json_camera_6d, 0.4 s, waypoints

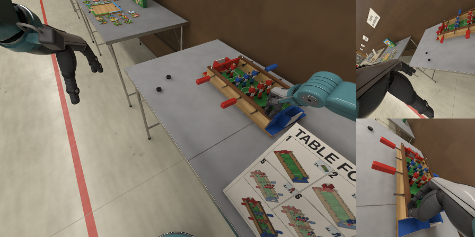R 349 -29 615, 0 63 77, 14 -77 63, 10, tips 10 28 124, 16 62 125, 7 45 63. L -214 -87 377, 0 65 76, -8 76 -65, 96, tips 15 12 123, 21 -106 124, 4 -106 125. Base. Camera 555, 0 -63 -77
{"right": {"position": [0.349, -0.029, 0.615], "rotation": [-0.990, -0.111, 0.091, 0.143, -0.765, 0.627], "gripper": 0.010, "thumb": [0.010, 0.028, 0.124], "index": [0.016, 0.062, 0.125], "middle": [0.007, 0.045, 0.063]}, "left": {"position": [-0.214, -0.087, 0.377], "rotation": [0.997, 0.063, -0.052, -0.082, 0.755, -0.650], "gripper": 0.096, "thumb": [0.015, 0.012, 0.123], "index": [0.021, -0.106, 0.124], "middle": [0.004, -0.106, 0.125]}, "base": [0.000, 0.000, 0.000]}

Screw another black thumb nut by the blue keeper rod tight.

{"right": {"position": [0.350, -0.029, 0.615], "rotation": [-0.988, -0.120, 0.098, 0.155, -0.764, 0.627], "gripper": 0.012, "thumb": [0.010, 0.027, 0.124], "index": [0.017, 0.063, 0.125], "middle": [0.007, 0.045, 0.063]}, "left": {"position": [-0.214, -0.087, 0.377], "rotation": [0.997, 0.063, -0.052, -0.082, 0.755, -0.650], "gripper": 0.096, "thumb": [0.015, 0.012, 0.123], "index": [0.021, -0.106, 0.124], "middle": [0.004, -0.106, 0.125]}, "base": [0.000, 0.000, 0.000]}
